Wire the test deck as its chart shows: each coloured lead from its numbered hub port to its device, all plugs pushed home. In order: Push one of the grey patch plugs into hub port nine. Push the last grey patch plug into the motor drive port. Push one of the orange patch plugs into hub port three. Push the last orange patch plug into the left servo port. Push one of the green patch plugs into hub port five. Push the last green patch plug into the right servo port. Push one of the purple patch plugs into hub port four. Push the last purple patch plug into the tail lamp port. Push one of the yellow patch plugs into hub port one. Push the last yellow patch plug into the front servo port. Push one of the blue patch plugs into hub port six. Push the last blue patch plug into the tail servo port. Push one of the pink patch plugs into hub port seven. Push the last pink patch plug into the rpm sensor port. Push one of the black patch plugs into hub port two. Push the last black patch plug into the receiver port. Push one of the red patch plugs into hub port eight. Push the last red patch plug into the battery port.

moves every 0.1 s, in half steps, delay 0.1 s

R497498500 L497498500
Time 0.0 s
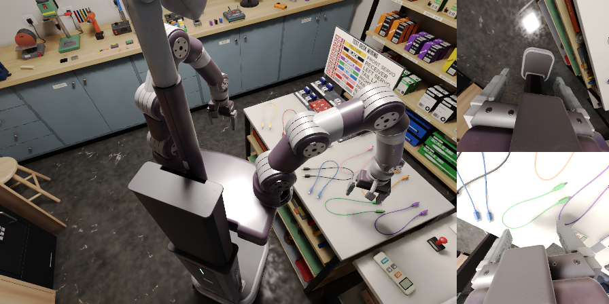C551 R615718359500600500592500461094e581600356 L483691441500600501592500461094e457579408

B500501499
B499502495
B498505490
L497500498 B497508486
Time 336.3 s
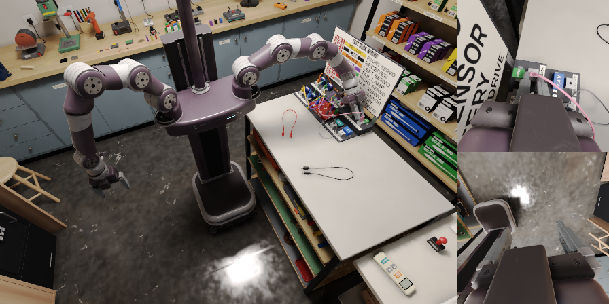C551 R366718377500600500406500465094e388600404 L655726476533574442408511463015e585639497

hold
hold
hold
L502504497506498502500
L502510497511498506500
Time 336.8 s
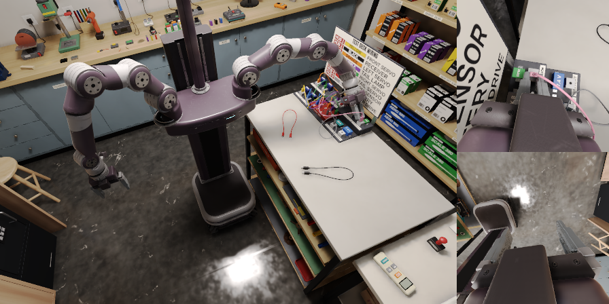C551 R366717377500600500406500465094e388600404 L655726476533575442408511463015e585639497

L502516497512498507500
L502520497514496508500
L502524497514496508500
L502526497514498508500
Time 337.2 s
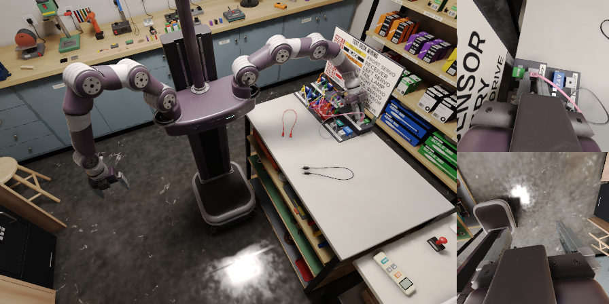C551 R365718377500600500406500465094e388600404 L655725476530580448408510462015e586638495

L501526498
L501522498505498504500
L500524500503498502500
hold
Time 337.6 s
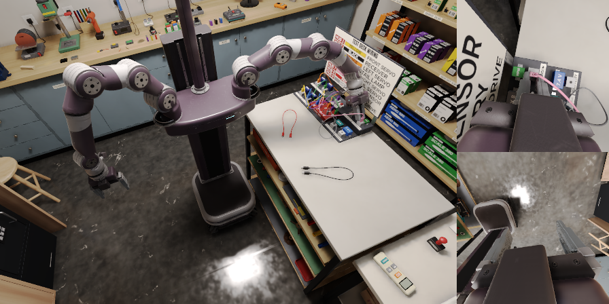C551 R366718377500600500406500465094e388600404 L655726475528583452408509462015e586637493

hold
L500526500
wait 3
L500516500
L501502498
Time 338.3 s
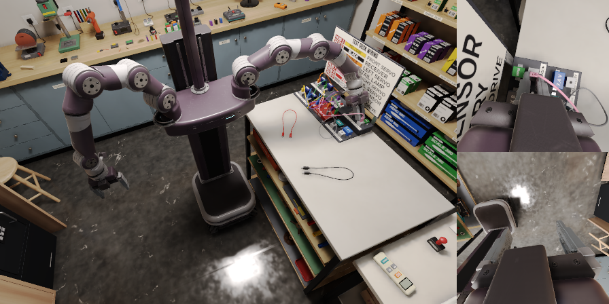C551 R365718377500600500406500465094e388600404 L655726475528583452408509462015e586638493

L501498498
hold
hold
hold
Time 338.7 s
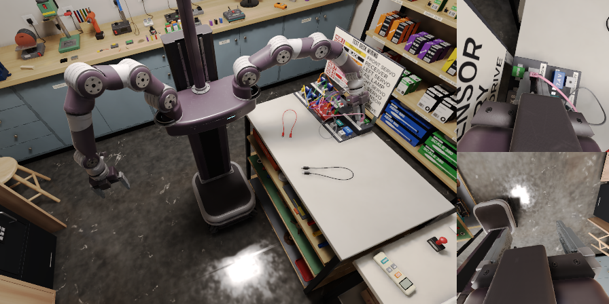C551 R366717377500600500406500465094e388600404 L656726475527585454408508462015e586636493

L500500500498500499510
hold
hold
hold
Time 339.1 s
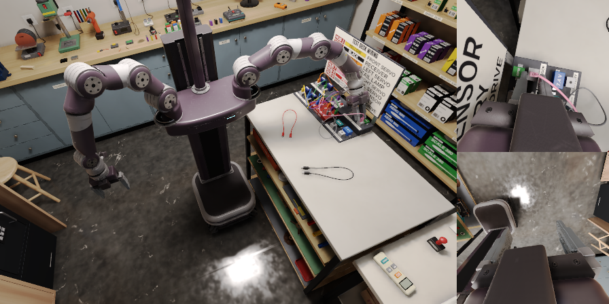C551 R366717377500600500406500465094e388600404 L656726475527584453408508462025e586636493

hold
hold
L495484504
L489462511
L479432517
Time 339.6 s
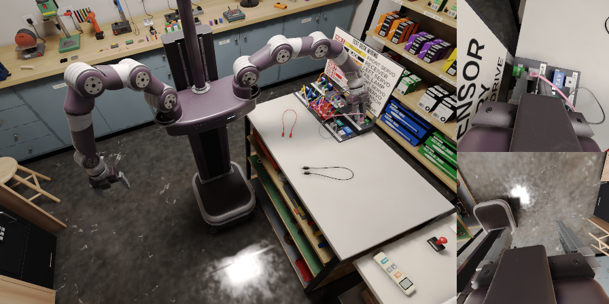C551 R366717377500600500406500465094e388600404 L655724476528584453408509462025e586635493

L469402517
L460384509
L457376497
L443390482
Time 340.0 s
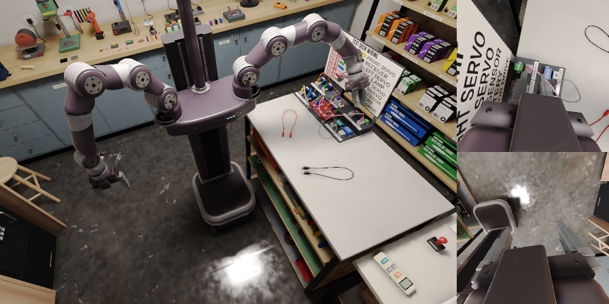C551 R366717377500600500406500465094e388600404 L648703478528584454408509461025e579618494

L422412467500500503500
L410448453503512500500
L413480443509534495500
L421502439512554491500
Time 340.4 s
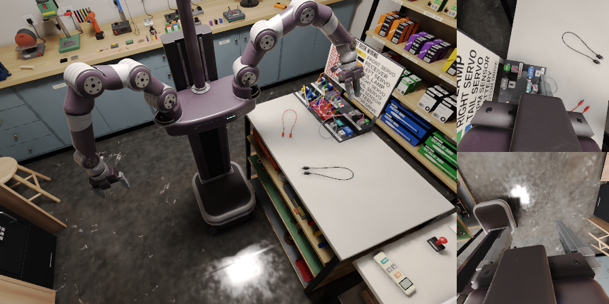C551 R366718377500600500406500465094e388600404 L632688470527584454406512467025e565598489

L436512443511566489500
L445516450509570489500
L450514454505572486500
L455512457501572488500
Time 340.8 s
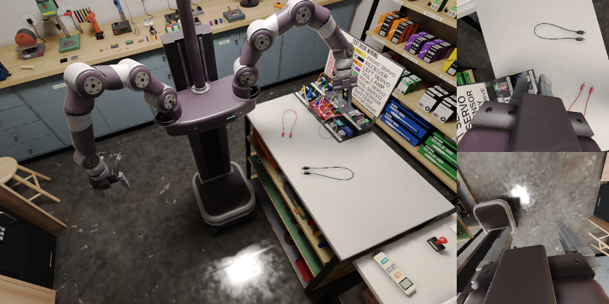C551 R366718377500600500406500465094e388600404 L619690458512587452403522515025e561595484

L458510463497570488500
L461510465494570488500
L466510466490570487500
L469510468487570487500
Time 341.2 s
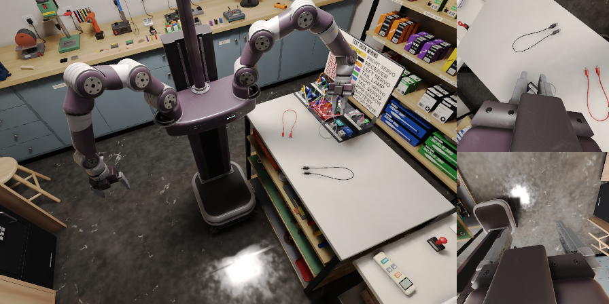C551 R366718377500600500406500465094e388600404 L611693449494586449427531561025e563597480

L468510470483568489500
L469510471480566490500
L471508472476566489500
L472508474474564488500
